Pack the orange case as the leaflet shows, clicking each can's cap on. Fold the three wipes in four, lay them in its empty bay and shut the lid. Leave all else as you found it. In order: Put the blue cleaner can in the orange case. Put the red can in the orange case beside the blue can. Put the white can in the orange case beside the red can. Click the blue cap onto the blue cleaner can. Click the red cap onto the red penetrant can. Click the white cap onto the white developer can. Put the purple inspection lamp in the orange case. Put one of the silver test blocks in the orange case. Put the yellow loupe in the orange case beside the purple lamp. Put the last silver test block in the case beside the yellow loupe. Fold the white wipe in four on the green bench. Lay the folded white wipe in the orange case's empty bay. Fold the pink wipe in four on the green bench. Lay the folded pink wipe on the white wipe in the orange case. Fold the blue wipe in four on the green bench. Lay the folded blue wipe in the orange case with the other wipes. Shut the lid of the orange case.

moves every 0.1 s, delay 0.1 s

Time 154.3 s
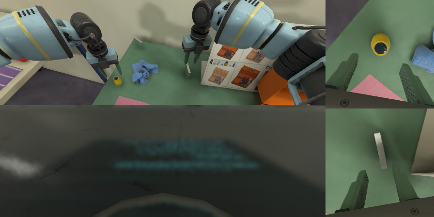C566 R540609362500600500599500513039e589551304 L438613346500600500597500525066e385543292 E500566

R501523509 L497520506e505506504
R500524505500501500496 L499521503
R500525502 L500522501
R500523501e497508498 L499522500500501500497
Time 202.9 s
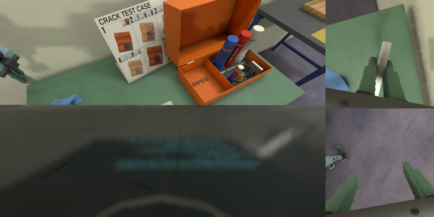C566 R668579220500600500595500469071e619535164 L338604334479598502505499600012e359540256 E500566

L542484487500511499500
L542484487499510499500
L543484487499510500500
L543484487500511500500
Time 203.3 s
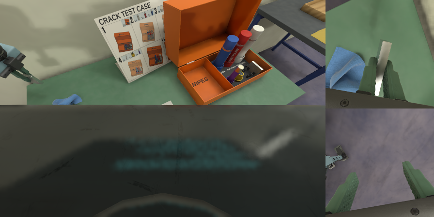C566 R668579220500600500595500469071e619535164 L354598329480598505519499598012e357539250 E500566

L542483487500511499500
L543483487499511499500
L543485487499511500500
L544486488500510500500
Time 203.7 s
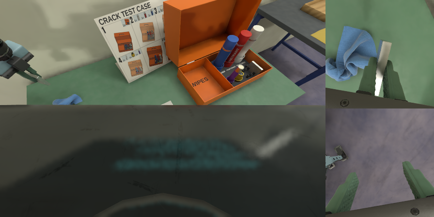C566 R668579220500600500595500469071e619535164 L374590322480598508537500593012e356538246 E500566

L545489490500509499500e502494508
L546493492499509499500e503493513
L547496494499508499500e506494520
L547497495500507500500e508496524
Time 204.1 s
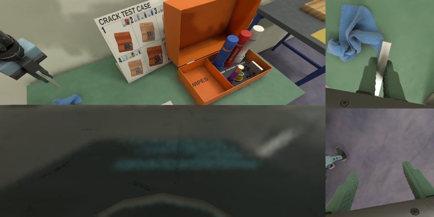C566 R668579220500600500595500469071e619535164 L394585318482598511549500587012e357536252 E500566

L547496495500507500500e510493526
L547497495500508499500
L547497495500508499500
L547498494500508500500
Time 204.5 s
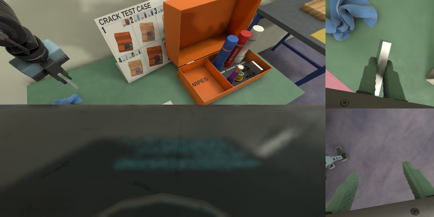C566 R668579221500600500595500469071e619536164 L412585316483598513557499582012e361534261 E500566

L547497495500508500500
L547497495500508500500e523490535
L547497495500507500500e526489535
L547497494500507499500e529491534
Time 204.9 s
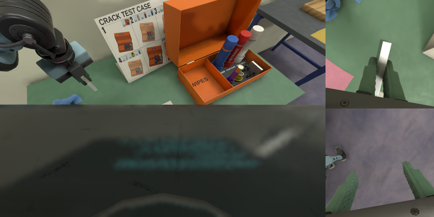C566 R668579220500600500595500469071e619535164 L434583313484598515568500574012e373530279 E500566

L547497494500508499500e533492533
L547498494499508500500e535494533
L547496495500507500500e539492531
L547498495500507500500e539492528
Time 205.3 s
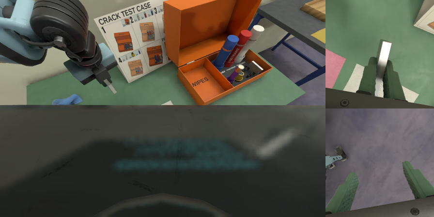C566 R668579220500600500595500469071e619535164 L452582310486598516575500566012e384527290 E500566

L547497495500508499500
L547497495500508499500
L546497495500508500500
L546497494500508500500
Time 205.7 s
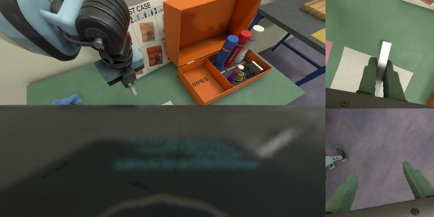C566 R668579220500600500595500469071e619535164 L475581308489598517583500556012e407524303 E500566

L547497494500507500500
L546497494500507500500e545494510
L537497495501506499500
L526498497501505499500
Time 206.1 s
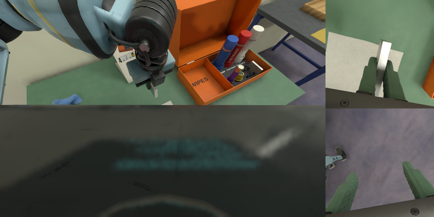C566 R668579220500600500595500469071e619535164 L493580305490598518588501548012e422523307 E500566

L513499499
hold
L500500500
hold
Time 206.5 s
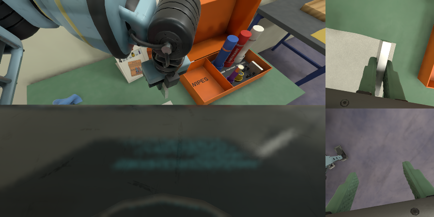C566 R668579220500600500595500469071e619536164 L500580304491598519590499544012e429522308 E500566

hold
B501499500
B502496500
B503492500
B505489500
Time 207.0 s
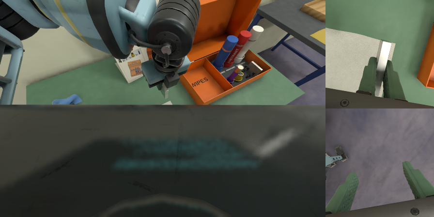C566 R668579220500600500595500469071e619536164 L500580304491598519590499544012e429523308 E500566

B507486500
B508483499
B509480499
B510477500
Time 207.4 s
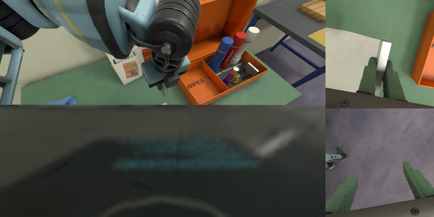C566 R668579220500600500595500469071e619536164 L500580304491598519590499544012e429522308 E500566

B511474500
B513472500
B514470499
B515468499
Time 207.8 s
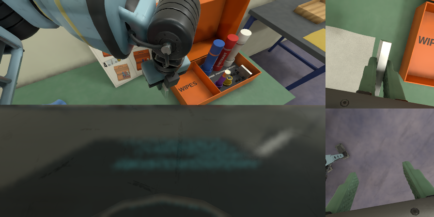C566 R668579221500600500595500469071e617536163 L500580304491598519590499544012e427523308 E500566

B515466499
B516465500
B517463500
B517462499
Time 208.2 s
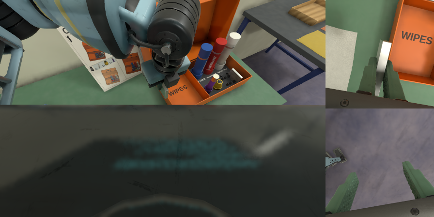C566 R668579221500600500595500469071e617536163 L500580304491598519590499544012e427523307 E500566

B517461499
B518461499
B518461500
B518461499
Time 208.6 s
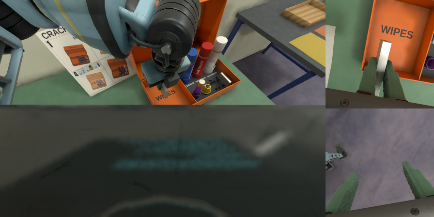C566 R668579221500600500595500469071e617536163 L500580304491598519590499544012e427523307 E500566

B518461499
B518461499
B517462500
B517463500
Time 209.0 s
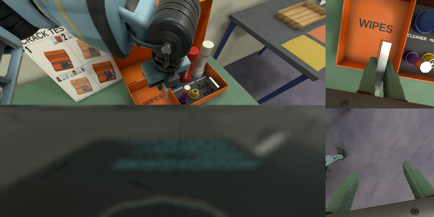C566 R668579221500600500595500469071e617536163 L500580304491598519590499544012e427522307 E500566

B516464499
B515465499
B515468499
B514470500
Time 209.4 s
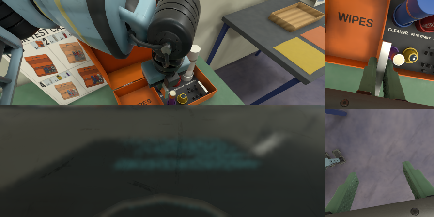C566 R668579221500600500595500469071e618536164 L500580304491598519590500544012e429523308 E500566

B513472500
B512474500
B511477499
B509479499
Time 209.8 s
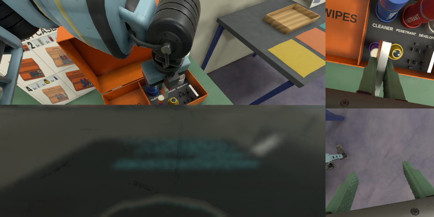C566 R668579220500600500595500469071e617536163 L500580304491598519590499544012e427522307 E500566

B508482500
B507485500
B505489500
B503492500
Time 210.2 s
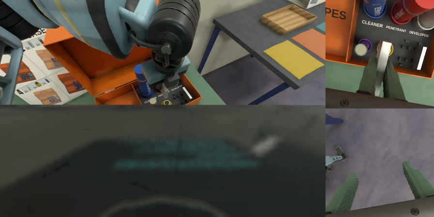C566 R668579221500600500595500469071e618536164 L500580304491598519590500544012e429522308 E500566

B502495500
hold
hold
hold
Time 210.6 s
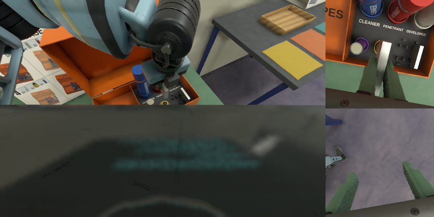C566 R668579221500600500595500469071e619536164 L500580304491598519590499544012e429522308 E500566

hold
hold
hold
L506503504
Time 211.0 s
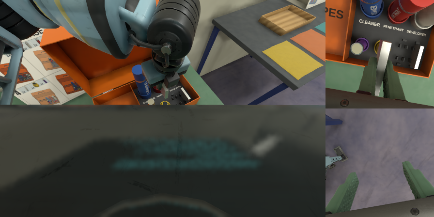C566 R668579221500600500595500469071e619536164 L500580304491598519590499544012e429523308 E500566

L514506508
L522510512
L528512515500499500500
L529515516
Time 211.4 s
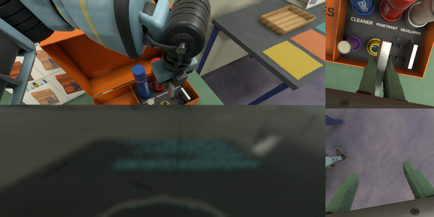C566 R668579221500600500595500469071e619536164 L509584309491598518589500545012e437525309 E500566

L526517515
L519521511
L512526507500500500500
L507529504
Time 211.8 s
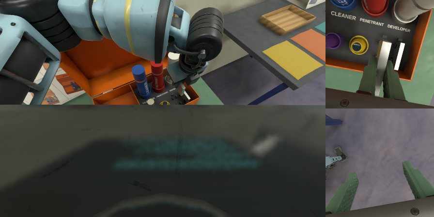C566 R668579221500600500595500469071e619536164 L517593314490598518589500546012e446531309 E500566

L503530501
L501527500
L501525500
L500523500
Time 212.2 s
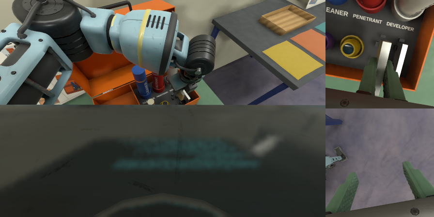C566 R668579221500600500595500469071e619536164 L519605315490598518589500546012e448538310 E500566

L500522500
L500518500
L500513500
hold
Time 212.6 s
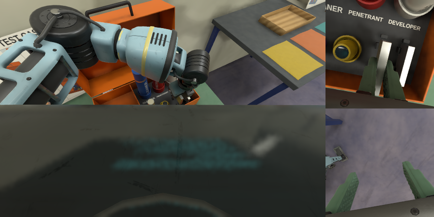C566 R668579220500600500595500469071e619536164 L519613315491598518589500546012e448542310 E500566

hold
L500500500
L500500500
hold
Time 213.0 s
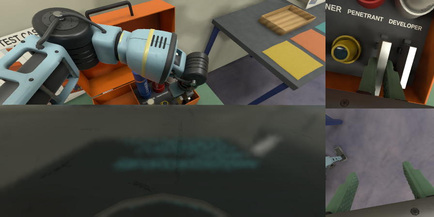C566 R668579221500600500595500469071e619536164 L519614315491598518589500546012e448543310 E500566

L500501500
L501503500501499500500
L502505500
L502507500500499500500
L501508500
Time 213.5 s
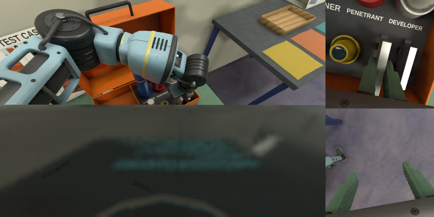C566 R668579221500600500595500469071e619536164 L519615315490598519589500546012e449544309 E500566

L500508500
L500508500
L500508500
L500508500
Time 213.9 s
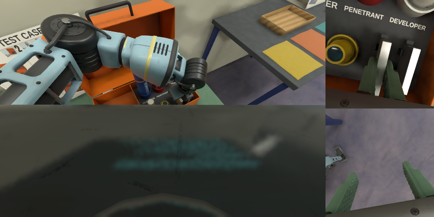C566 R668579221500600500595500469071e619536164 L519619315490598518588500547012e450546309 E500566

L500507500
L500506499
L500504499
L500502500
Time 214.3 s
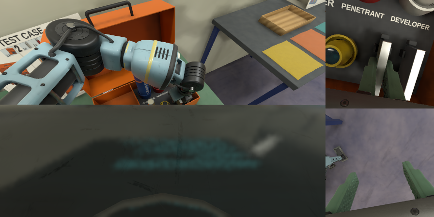C566 R668579221500600500595500469071e619536164 L519622315490598518588500547012e450548309 E500566

hold
hold
L500503500
L500504500
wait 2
L500503500500500500510
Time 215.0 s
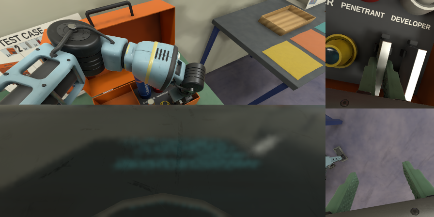C566 R668579221500600500595500469071e619536164 L519622315490598519588500547012e450548309 E500566

L500502500500500500515
L500499500
hold
hold
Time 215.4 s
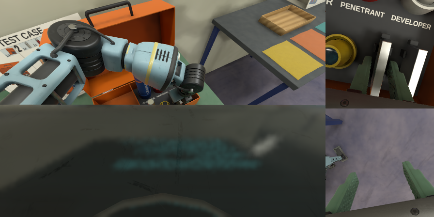C566 R668579220500600500595500469071e619536164 L519623314490598519588500547027e450548309 E500566

L500499500
hold
hold
L500495499
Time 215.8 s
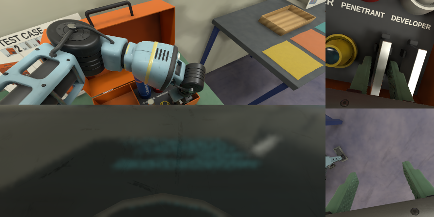C566 R668579221500600500595500469071e619536164 L519622314490598519588500547027e450548309 E500566

L500489499
L501481499
L501476498
L501474497499500500500
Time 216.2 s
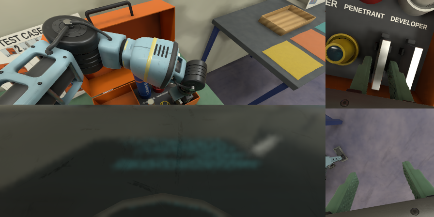C566 R668579220500600500595500469071e619536164 L519618314490598519588500547027e450545309 E500566

L500473496499500500517
L498470493497498499500
L496467490495495498528
L494466487494493496500
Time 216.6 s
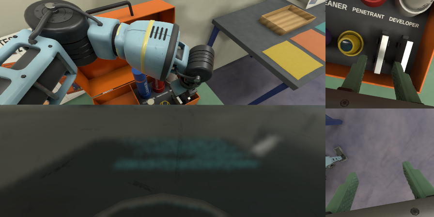C566 R668579221500600500595500469071e619536164 L519604311491598516587500549051e447537310 E500566

L493465486493492496518
L489466485494492496500
L486467485495493497510
L482469484495493497500e477484499
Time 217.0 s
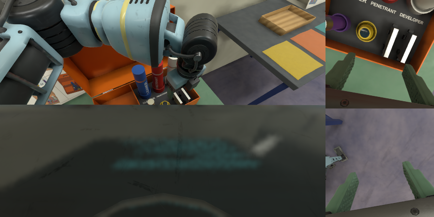C566 R668579221500600500595500469071e619536164 L515589305496600506581500558082e439532310 E500566

L480472484495492497505
L482478487497493498500
L487484491498495499500
L494492495
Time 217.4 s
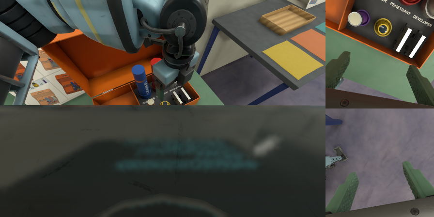C566 R668579220500600500595500469071e619535164 L508578300499600501575500566090e432527309 E500566

hold
hold
hold
B499502501
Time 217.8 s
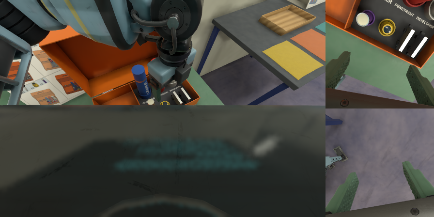C566 R668579220500600500595500469071e619535164 L506576298500600500574500567090e430526309 E500566

B497505503
B494508506
B492511508
L499500499 B490515510
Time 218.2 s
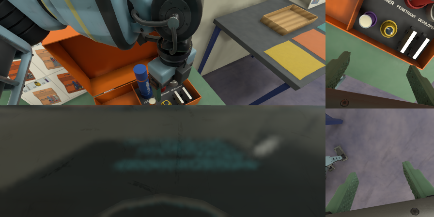C566 R668579220500600500595500469071e618535164 L506576298499600500574501567090e429526308 E500566

B488518512
B485520515
B483523517
B482526518
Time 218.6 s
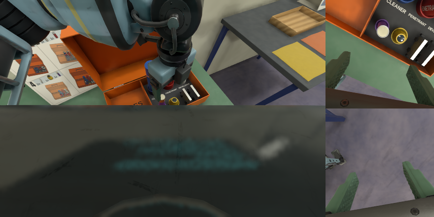C566 R668579220500600500595500469071e619535164 L506576298499600500574501567090e430526308 E500566

B480528519
B478530521
B477532523
B476534524
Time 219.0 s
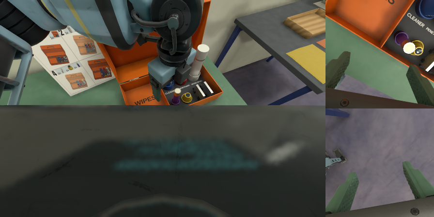C566 R668579220500600500595500469071e619535164 L506576298499600500574500567090e430526309 E500566

B474535525
B473536526
B473537527
B473539527
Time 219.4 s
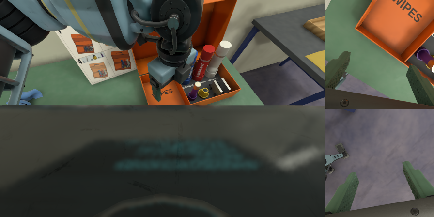C566 R668579220500600500595500469071e617535164 L506576298499600500574500567090e427526307 E500566

B472539528
B472539528
B472538528
B472538527
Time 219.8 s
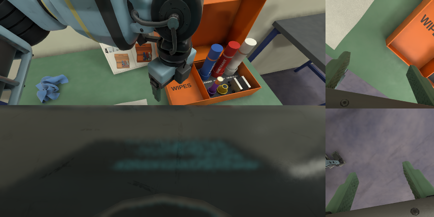C566 R668579220500600500595500469071e617535164 L506576298500600500574500567090e427526307 E500566

B473537526
B474537526
B474535525
B475534524
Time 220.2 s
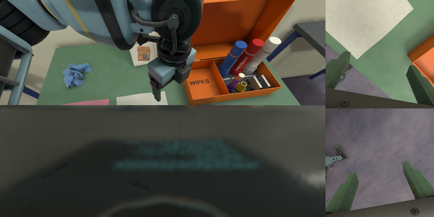C566 R668579220500600500595500469071e617535164 L506576298500600500574500567090e427526307 E500566

B477532523
B479530521
B480528520
B482525518
